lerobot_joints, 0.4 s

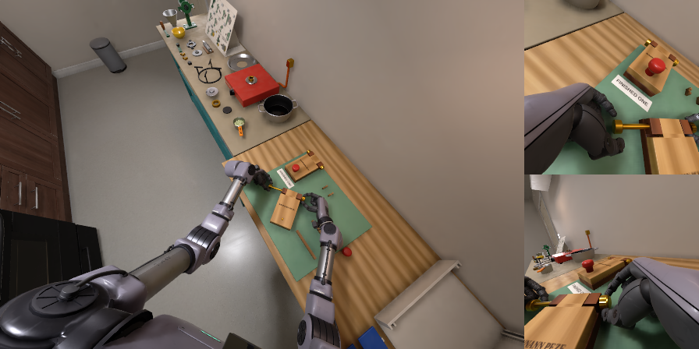R joints 4 -6 78 57 -33 -17, 541 -70 901, 27 74 -61, 96 -16 23, 10, tips 13 27 124, 22 60 125, 5 44 65, -12 42 57, -28 39 52. L joints 19 -2 69 31 -70 30, 538 119 897, -24 -75 -62, -84 -15 52, 24, tips 15 -20 124, 23 -73 125, 5 -44 75, -11 -40 66, -27 -37 60. Torso joints 708. Base. Camera 217 23 1720, 40 17 -90, 38 -92 0
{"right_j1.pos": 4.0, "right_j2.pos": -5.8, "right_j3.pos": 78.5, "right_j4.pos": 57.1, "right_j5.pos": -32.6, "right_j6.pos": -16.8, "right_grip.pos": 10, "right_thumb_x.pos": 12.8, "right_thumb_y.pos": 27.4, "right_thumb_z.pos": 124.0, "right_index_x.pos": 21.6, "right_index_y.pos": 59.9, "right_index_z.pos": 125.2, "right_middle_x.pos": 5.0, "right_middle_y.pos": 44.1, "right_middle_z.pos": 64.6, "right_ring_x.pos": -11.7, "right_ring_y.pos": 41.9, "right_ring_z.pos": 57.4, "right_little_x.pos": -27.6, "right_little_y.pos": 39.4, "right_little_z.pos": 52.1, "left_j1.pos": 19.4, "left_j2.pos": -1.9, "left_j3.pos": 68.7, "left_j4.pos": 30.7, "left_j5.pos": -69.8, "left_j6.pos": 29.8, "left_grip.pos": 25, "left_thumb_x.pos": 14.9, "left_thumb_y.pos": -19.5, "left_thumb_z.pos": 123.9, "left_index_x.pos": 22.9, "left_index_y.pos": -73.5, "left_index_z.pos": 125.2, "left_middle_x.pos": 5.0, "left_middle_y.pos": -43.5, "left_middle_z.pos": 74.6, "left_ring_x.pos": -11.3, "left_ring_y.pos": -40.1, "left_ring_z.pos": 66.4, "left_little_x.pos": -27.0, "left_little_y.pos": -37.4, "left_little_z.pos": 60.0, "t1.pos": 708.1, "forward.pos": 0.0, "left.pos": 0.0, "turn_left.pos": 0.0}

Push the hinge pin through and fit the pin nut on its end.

{"right_j1.pos": 4.1, "right_j2.pos": -6.0, "right_j3.pos": 78.3, "right_j4.pos": 56.9, "right_j5.pos": -32.5, "right_j6.pos": -16.8, "right_grip.pos": 0, "right_thumb_x.pos": 14.1, "right_thumb_y.pos": 34.7, "right_thumb_z.pos": 122.6, "right_index_x.pos": 20.6, "right_index_y.pos": 52.3, "right_index_z.pos": 122.5, "right_middle_x.pos": 5.0, "right_middle_y.pos": 44.1, "right_middle_z.pos": 65.0, "right_ring_x.pos": -11.6, "right_ring_y.pos": 41.9, "right_ring_z.pos": 57.8, "right_little_x.pos": -27.3, "right_little_y.pos": 39.5, "right_little_z.pos": 52.5, "left_j1.pos": 19.4, "left_j2.pos": -1.9, "left_j3.pos": 68.7, "left_j4.pos": 30.7, "left_j5.pos": -69.8, "left_j6.pos": 29.8, "left_grip.pos": 19, "left_thumb_x.pos": 14.9, "left_thumb_y.pos": -23.5, "left_thumb_z.pos": 123.9, "left_index_x.pos": 22.9, "left_index_y.pos": -69.5, "left_index_z.pos": 125.2, "left_middle_x.pos": 5.0, "left_middle_y.pos": -43.5, "left_middle_z.pos": 74.8, "left_ring_x.pos": -11.3, "left_ring_y.pos": -40.8, "left_ring_z.pos": 65.9, "left_little_x.pos": -27.0, "left_little_y.pos": -36.6, "left_little_z.pos": 59.4, "t1.pos": 708.1, "forward.pos": 0.1, "left.pos": 0.1, "turn_left.pos": 0.0}
